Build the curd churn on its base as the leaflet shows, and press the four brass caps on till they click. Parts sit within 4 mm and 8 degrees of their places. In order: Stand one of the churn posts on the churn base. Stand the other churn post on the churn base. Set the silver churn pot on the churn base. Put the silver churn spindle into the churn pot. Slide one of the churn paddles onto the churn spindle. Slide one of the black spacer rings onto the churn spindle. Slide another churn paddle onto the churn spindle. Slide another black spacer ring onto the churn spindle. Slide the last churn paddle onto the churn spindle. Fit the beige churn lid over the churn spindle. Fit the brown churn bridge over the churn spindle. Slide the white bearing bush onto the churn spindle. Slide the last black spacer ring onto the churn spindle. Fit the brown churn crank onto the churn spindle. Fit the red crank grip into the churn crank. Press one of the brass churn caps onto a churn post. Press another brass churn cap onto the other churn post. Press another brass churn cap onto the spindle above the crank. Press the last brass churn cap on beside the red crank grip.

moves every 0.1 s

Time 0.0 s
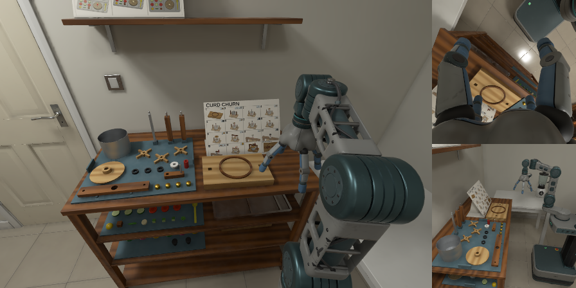C535 R561605368500600500400500495161t500407658i593500658m500593658r407500658e554554298 E497534

hold
R500497500
R500490500e500491500
R500482500e500482500
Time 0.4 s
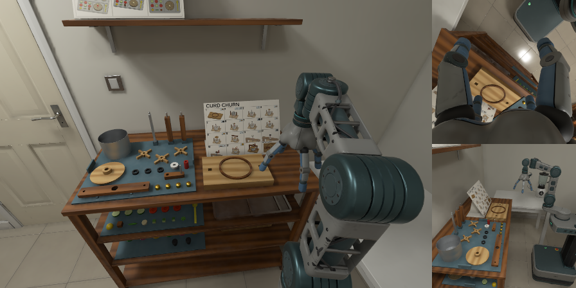C535 R561604368500600500400500495161t500407658i593500658m500593658r407500658e554555298 E497534

R500477500e500477500
R500476500e500478501
R500478500e500479500
R500485500e500480499
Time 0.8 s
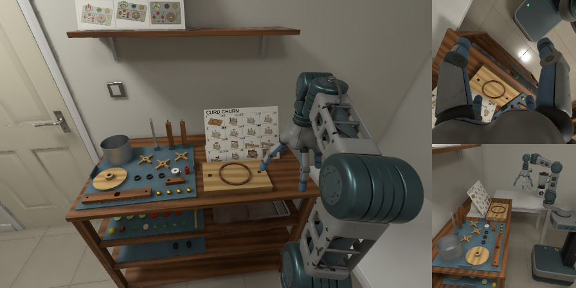C535 R561604368500600500400500495161t500407658i593500658m500593658r407500658e554555298 E497534

R500493500
hold
hold
hold
hold
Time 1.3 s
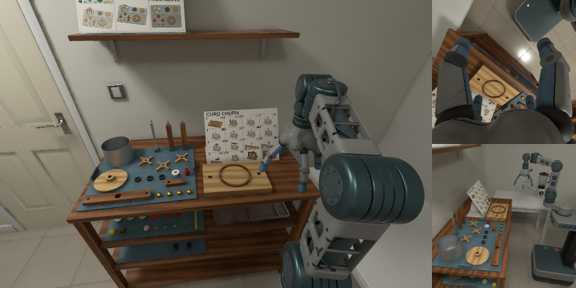C535 R561605368500600500400500495161t500407658i593500658m500593658r407500658e554554298 E497534

E497501
E484506
E466512
E458515
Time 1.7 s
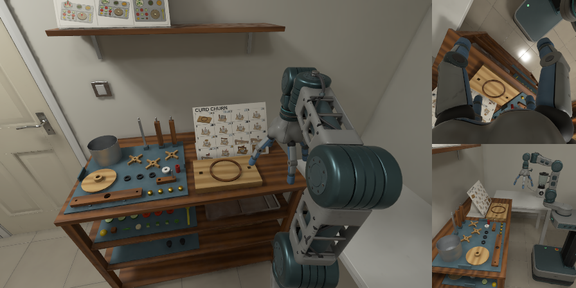C537 R549604373500600500401500486161t500407658i593500658m500593658r407500658e548553303 E492536

E467512
hold
hold
hold
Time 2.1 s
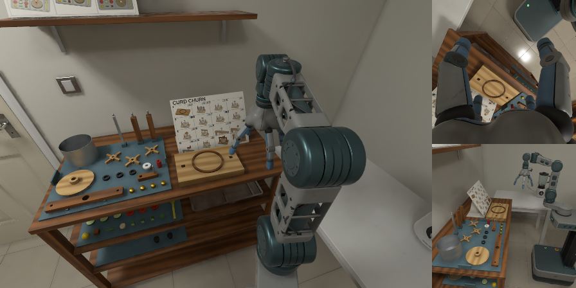C539 R535604377500600500403500478161t500407658i593500658m500593658r407500658e541552307 E487538

hold
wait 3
B500500506
B500500517
B500500529
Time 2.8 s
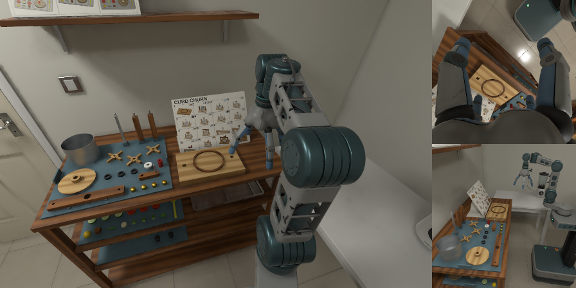C539 R535604377500600500403500478161t500407658i593500658m500593658r407500658e541552307 E487538

R498500500 B500500540
B501500550
B501500559
B501500566
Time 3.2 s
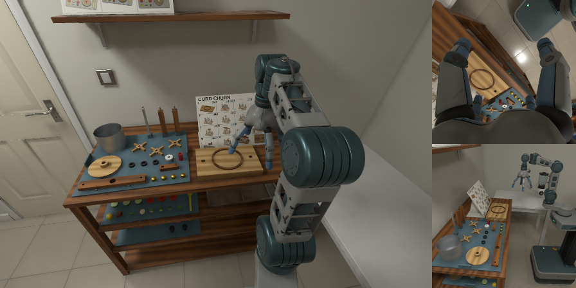C539 R535604377500600500403500478161t500407658i593500658m500593658r407500658e541552307 E487538

B500500571
B500500574
R499500499 B501500576
B501500577
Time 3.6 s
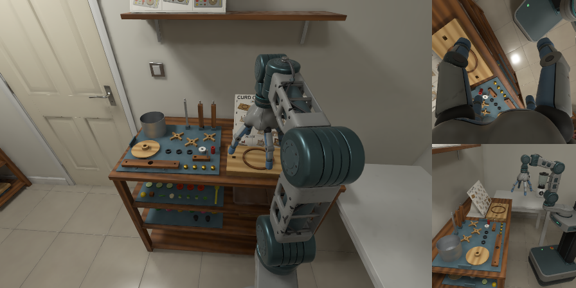C539 R535604377500600500403500478161t500407658i593500658m500593658r407500658e541552307 E487538

B501500576
B500500572
B500500566
B501500559
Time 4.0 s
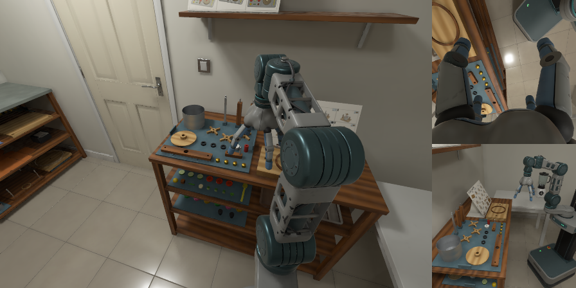C539 R535604377500600500403500478161t500407658i593500658m500593658r407500658e541552307 E487538

R501500500 B501500551
R501500501 B500500541
B500500530
B500500519
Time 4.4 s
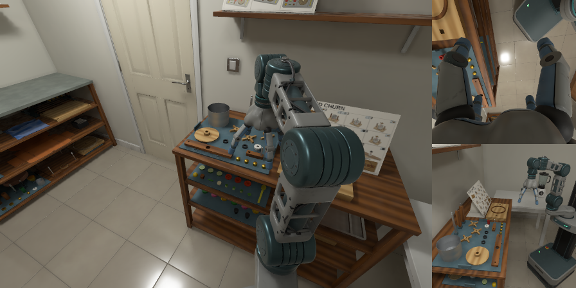C539 R535603377500600500403500478161t500407658i593500658m500593658r407500658e541552307 E487538

R501500500 B501500508
R502500500 B507500501
B519500498
B533500499
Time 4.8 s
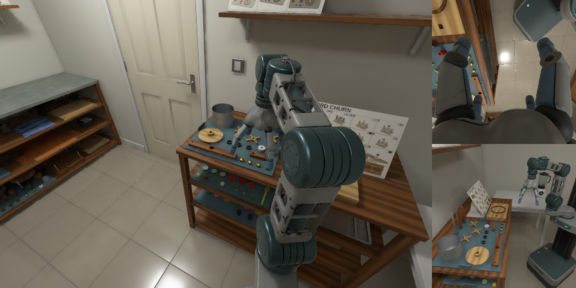C538 R535603378500600500403500478161t500407658i593500658m500593658r407500658e541552308 E487538

B544500500
B553500500
B558500500
B561500500
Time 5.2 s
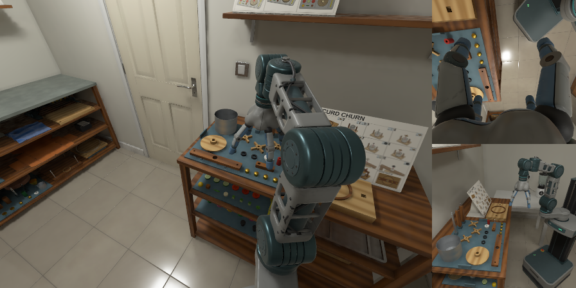C539 R535604377500600500403500478161t500407658i593500658m500593658r407500658e541552307 E487538

B560500500
B555500500
B547500501
B536500501
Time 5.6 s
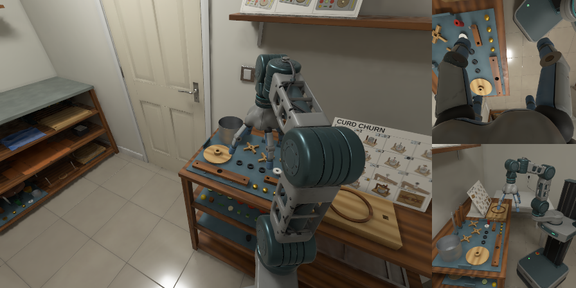C539 R535604377500600500403500478161t500407658i593500658m500593658r407500658e541552307 E487538

B524500500
B511500499
B505500494
R500499498 B507500484
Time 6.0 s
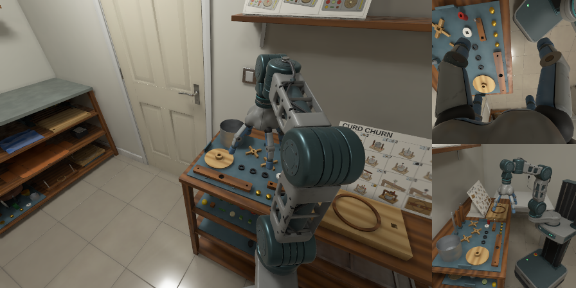C538 R535603377500600500403500478161t500407658i593500658m500593658r407500658e541552307 E487538

B513500471
R501501502 B518499458
B523499448
B527498440
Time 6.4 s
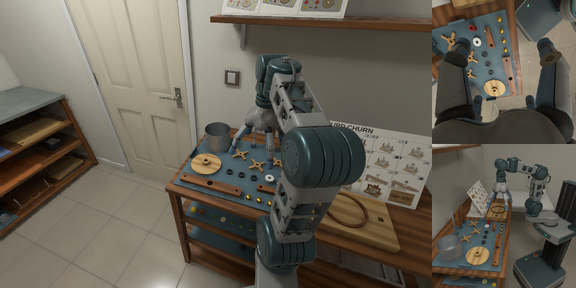C538 R536603377500600500403500478161t500407658i593500658m500593658r407500658e541552307 E487538

B531498434
B533498429
R501500500 B535498427
R501500500 B535497424
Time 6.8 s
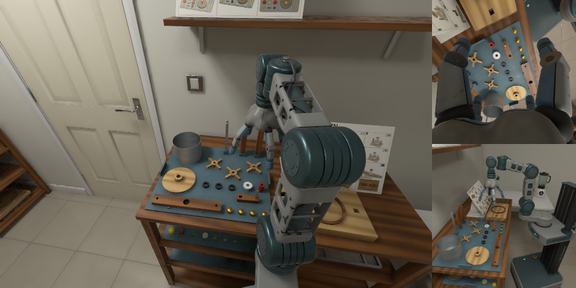C539 R536603377500600500403500478161t500407658i593500658m500593658r407500658e541552307 E487538

B535497426
B533498431
B530498438
B527498443
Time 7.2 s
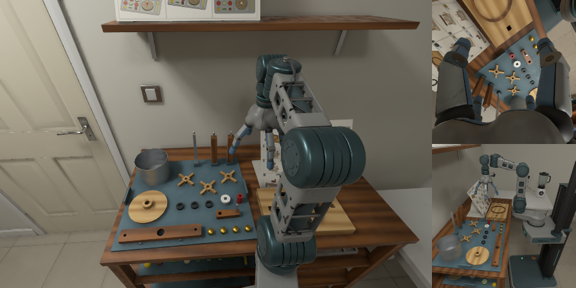C539 R536604377500600500403500477161t500407658i593500658m500593658r407500658e541552307 E487538

B523499452
B517499464
R498499499 B512499474
B507499485
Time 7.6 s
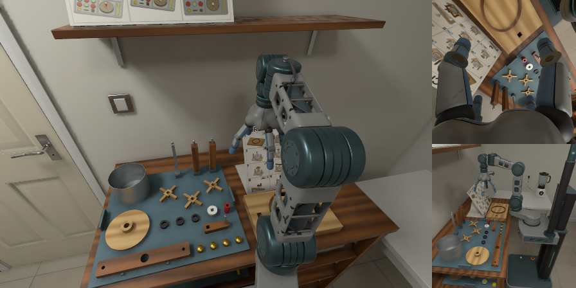C539 R536604377500600500403500478161t500407658i593500658m500593658r407500658e541552307 E487538

R499500500
R499500499
hold
hold
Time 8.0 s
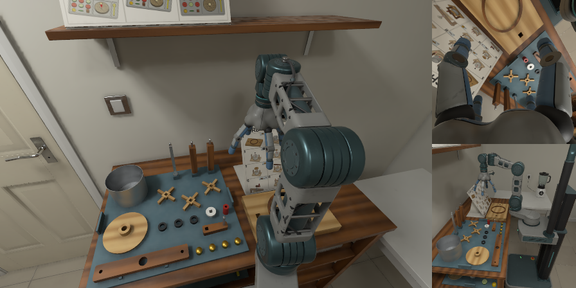C539 R535603377500600500403500478161t500407658i593500658m500593658r407500658e541552307 E487538

hold
hold
R493501506t500506500i494500500m500494500r506500500 B500500500
R485502513t500512500i488500500m500488500r512500500
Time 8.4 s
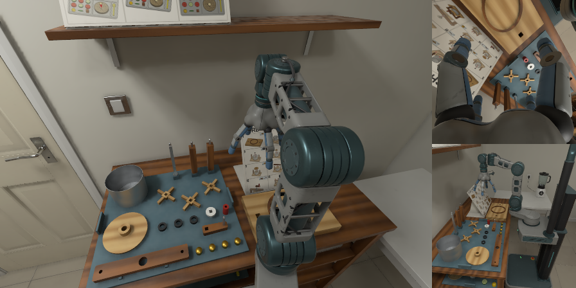C539 R534604378500600500403500478161t500408658i592500658m500592658r408500658e540552308 E487538

R475503522t500511500i489500500m500489500r511500500
R468504528t500511499i489500499m500489499r511500499
R462505532t500511500i489500500m500489500r511500500
R459505535t500511500i489500500m500489500r511500500
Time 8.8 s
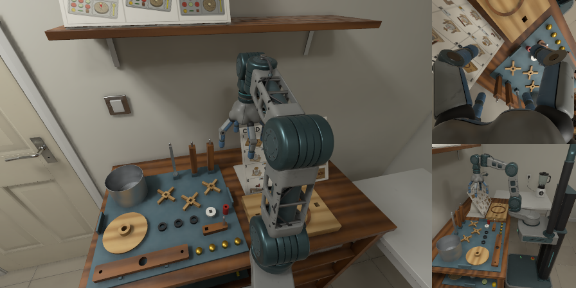C539 R522605389500600499403500478133t500424657i577500658m500577658r423500658e534554320 E487538

R458505536t500512500i488500500m500489500r511500500
R459505536t500511500i489500500m500489500r511500500
R461506534t500512500i489500500m500489500r511500500
R464506531t500512500i489500500m500489500r511500500
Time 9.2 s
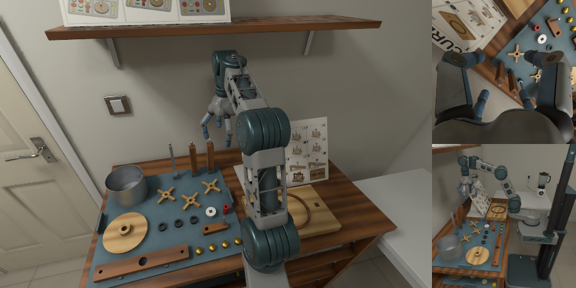C539 R504607404500600499403500478105t500439658i563500658m500564658r436500658e523561337 E487538

R470505526t500512500i489500500m500489500r511500500
R477506521t500512500i488500500m500488500r512500500
R485512513t500512500i488500500m500488500r512500500
R492517507t500512500i488500500m500488500r512500500
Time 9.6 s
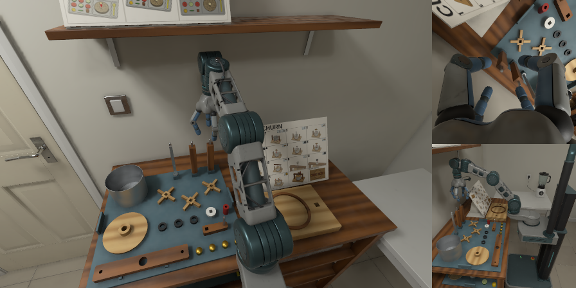C539 R494611413500600499403500478076t500455658i550500658m500550658r450500658e514569348 E487538

R497515503t500513500i487500500m500487500r513500500
R500510501t500512500i487500500m500487500r513500500
R500506500t500506500i487500500m500487500r513500500
R500503500t500503500i494500500m500494500r506500500
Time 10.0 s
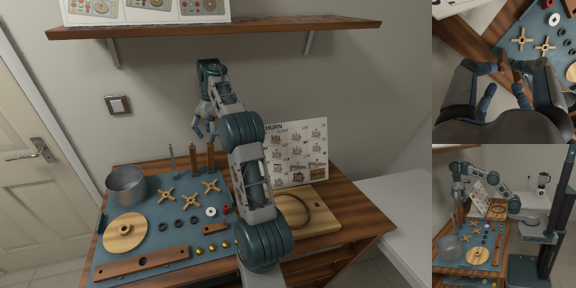C539 R493616414500600500403500478047t500469658i534500658m500535658r465500658e515568347 E487538

R500502500t500502499i498500499m500498499r502500499
R500502500t500505499i494500498m500494498r506500498
Rt500501500i498500500m500497500r503500500
hold
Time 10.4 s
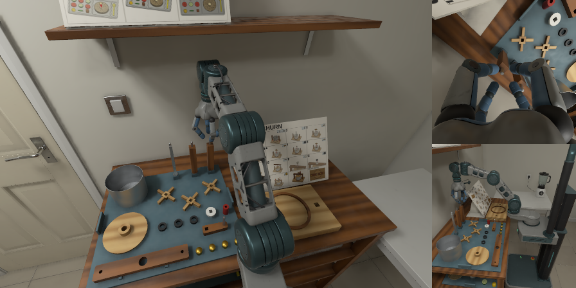C539 R493617414500600500403500478038t500473657i529500657m500529657r471500657e515568347 E487538

R500500500
Rt500499500
R500501500
R499507503
R499514505
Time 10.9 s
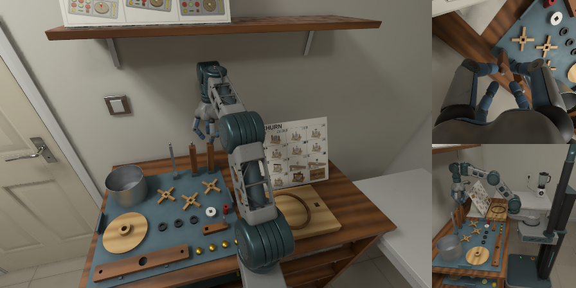C539 R493619415500600500403500478040t500471657i530500658m500529658r471500658e515568348 E487538

R499522505
R499527502
R500527500
R500523500
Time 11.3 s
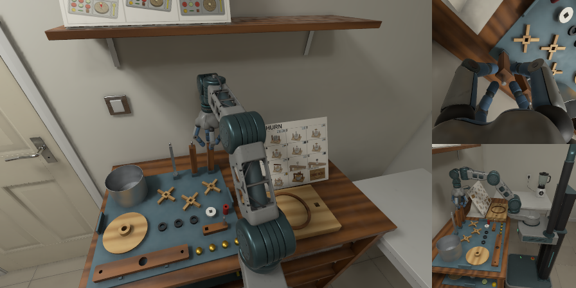C539 R493630415500600500403500478040t500471657i530500658m500529658r471500658e515568347 E487538

R501517500
R500512500
R500506499
hold
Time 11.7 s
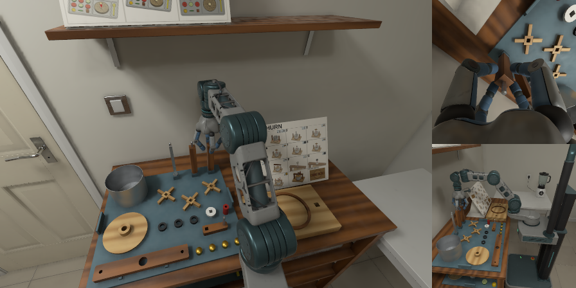C539 R493634415500600500403500478040t500471657i530500658m500529658r471500658e516568347 E487538

hold
hold
R500500500500499500500t500505500i494500500m500494500r506500500
hold
Rt500505500i494500500m500494500r506500500
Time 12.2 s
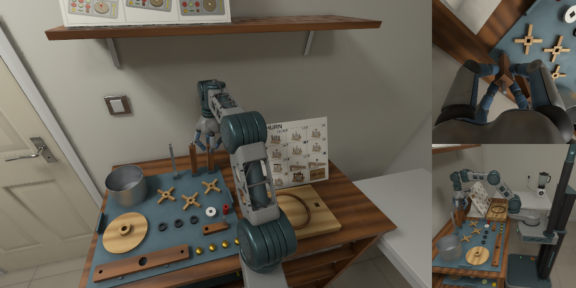C539 R493634415500600500403500477032t500474657i526500658m500525658r475500658e516568347 E487538

Rt500505500i494500500m500494500r506500500
Rt500505500i494500500m500494500r506500500
Rt500501500i497500500m500497500r503500500
Rt500505497i491500495m500491495r509500495
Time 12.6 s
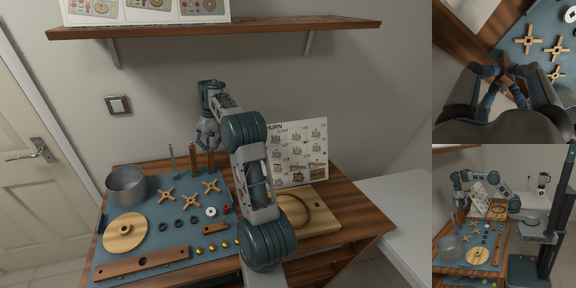C539 R493634415500600500403500477025t500478658i522500659m500522659r478500659e516568347 E487538

Rt500511494i483500490m500483490r517500490
Rt500515492i477500486m500477486r523500486
Ri478500488m500478488r522500488
R500496500
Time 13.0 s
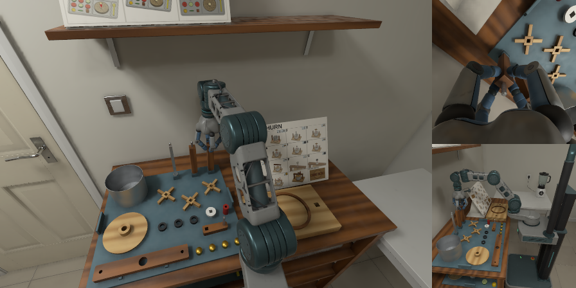C539 R493634415500600500403500477022t500479656i521500657m500520657r480500657e516568347 E487538

R500491500
R500485500
R500479500
R502477498
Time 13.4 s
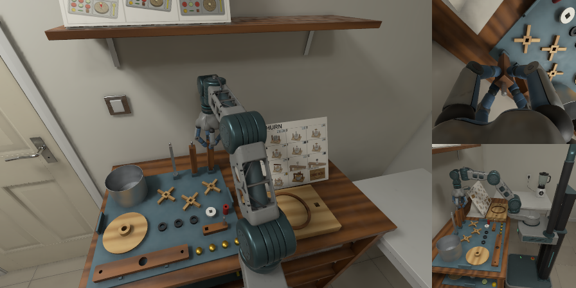C539 R493628415500600500403500477022t500479656i521500657m500520657r480500657e515568347 E487538

R506478495
R515479488
R525480478
R532481471
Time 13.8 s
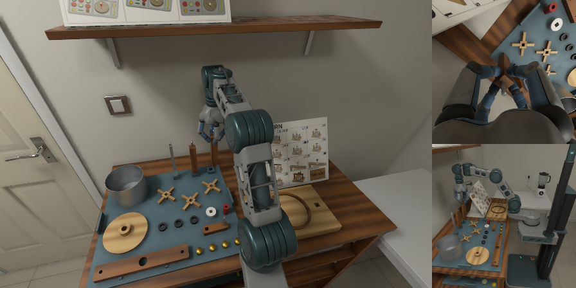C539 R498619410500600500403500477022t500479656i521500657m500520657r480500657e520563342 E487538

R535482467
R536483465500501500500
R537483464
R538483465
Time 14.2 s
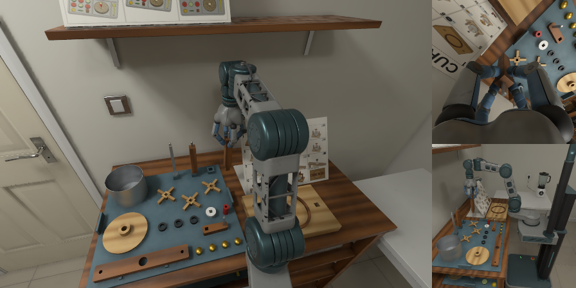C539 R514612396500600501403500478022t500479656i521500657m500520657r480500657e531555326 E487538

R540484467
R542487470
R546491473499501500500
R548496477
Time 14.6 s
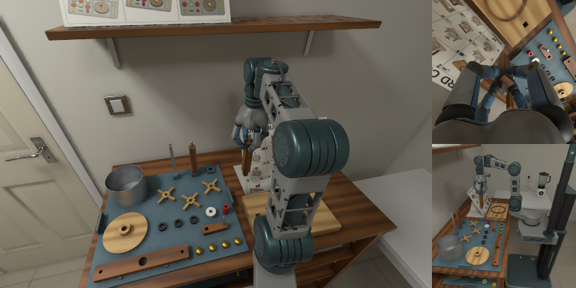C539 R531607383500600501402500478022t500479656i521500657m500520657r480500657e540553311 E487538

R550499480499501500500
R551502483
R551505485499501500500
R551507487
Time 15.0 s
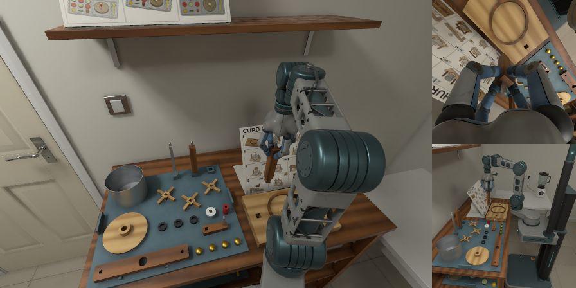C539 R553608376500600501402500479022t500479656i521500657m500520657r480500657e547552304 E487538

R552507488
R552507488500501500500
R551507488
R550506488
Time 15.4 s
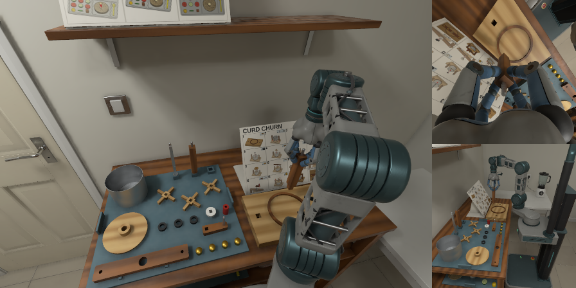C539 R575612370499600500402499480022t500479656i521500657m500520657r480500657e554552302 E487538

R549506489
R543507490
R535509492
R524512495
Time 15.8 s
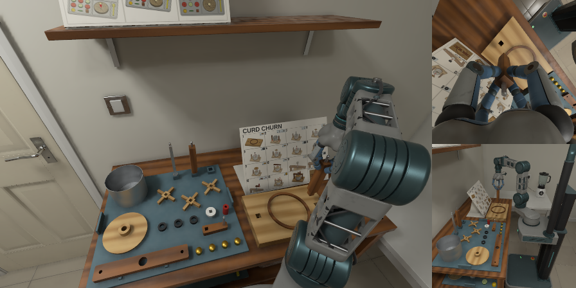C539 R593615366499600500402499480022t500479656i521500657m500520657r480500657e561552302 E487538

R513515498
R505515500
R500510501
R499506501
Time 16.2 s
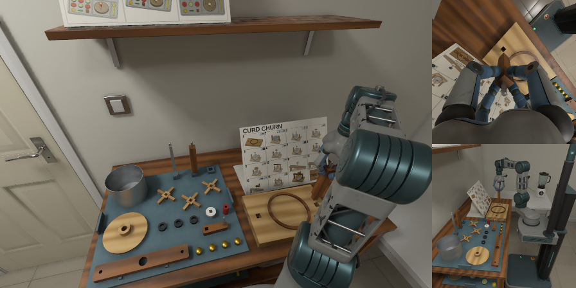C539 R597621366499600500402499480022t500479656i521500657m500520657r480500657e562553302 E487538

R499504501
R499503500
R499502500
R499501500
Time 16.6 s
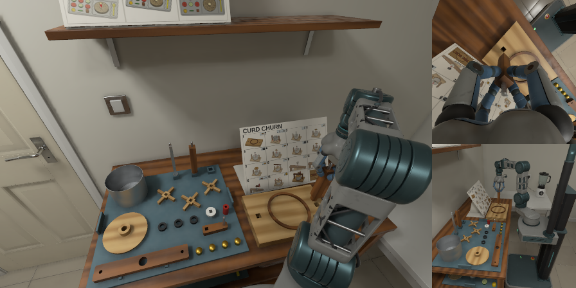C539 R596623366500600500402500480022t500479656i521500657m500520657r480500657e562553302 E487538

hold
hold
hold
R503501499
R505503497
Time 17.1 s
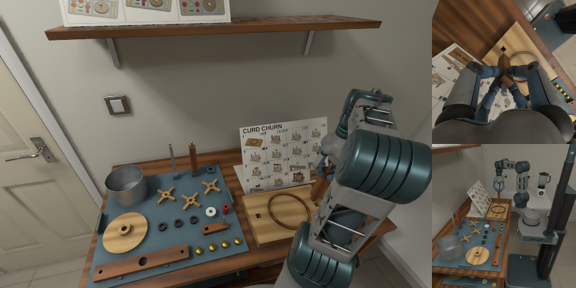C539 R597623366500600500402500480022t500479656i521500657m500520657r480500657e562553302 E487538

R508505496
R508506496500499500500
R507507496
R506508496
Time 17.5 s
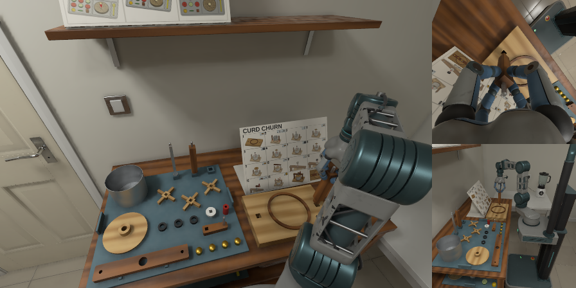C539 R600626364500600500402500479022t500479656i521500657m500520657r480500657e564553302 E487538

R504507497
R502505499
R500505500
R499506500
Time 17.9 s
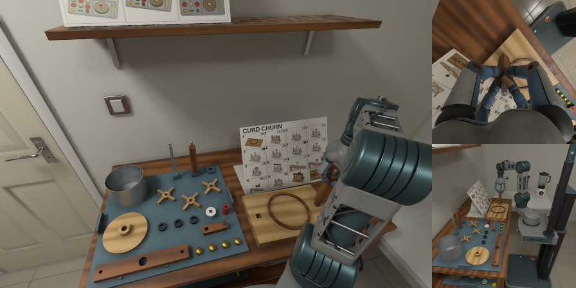C539 R601629363500600500402500480022t500479656i521500657m500520657r480500657e564553302 E487538

R499506500
R500505500
R500503500t500513494
hold
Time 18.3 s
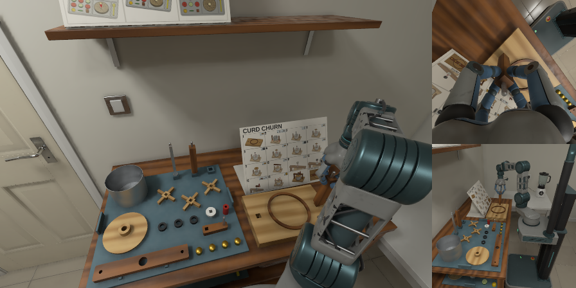C539 R601631363500600500402500479022t500479656i521500657m500520657r480500657e565553302 E487538

R500500500
hold
R500501500
R500505500
R500509500
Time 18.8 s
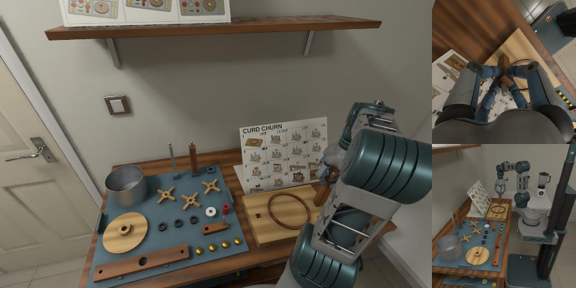C539 R601633364500600500402500480022t500479656i521500657m500520657r480500657e565553303 E487538

R500510500
R500508500
R500504500
hold
hold
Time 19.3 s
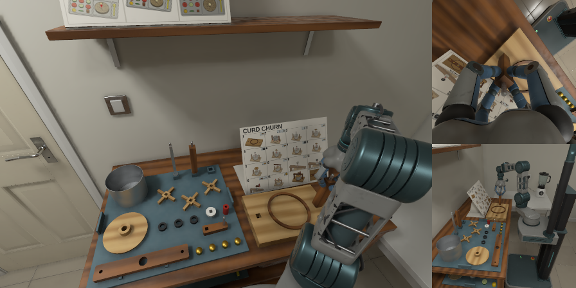C539 R601634364500600500402500480022t500479656i521500657m500520657r480500657e565553303 E487538

hold
Rt500506497i489500495m500489495r511500495
Rt500501500i501500500m500500499r501500500
Rt500498500i502500500m500502500r498500500
Rt500496500i504500500m500504500r496500500
Rt500493500i506500500m500507500r492500500
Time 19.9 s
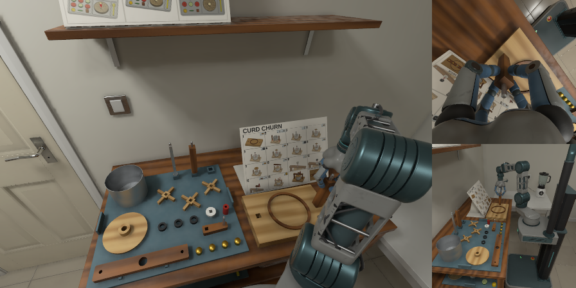C539 R601635364500600500402500480029t500475657i524500657m500524657r477500657e565553303 E487538

Rt500493500i506500500m500507500
Rt500496500i504500500
R500500500
Rt500500501
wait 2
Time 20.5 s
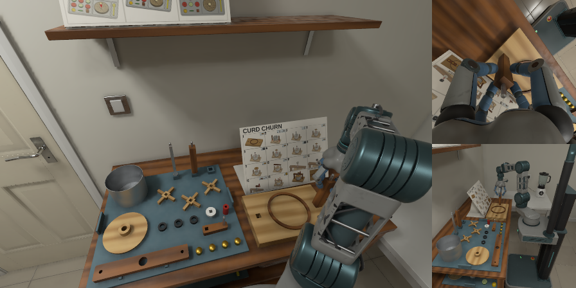C539 R601635364500600500402500480041t500470658i529500657m500530657r471500658e565553303 E487538

hold
R500492500
R500484500
R500477500
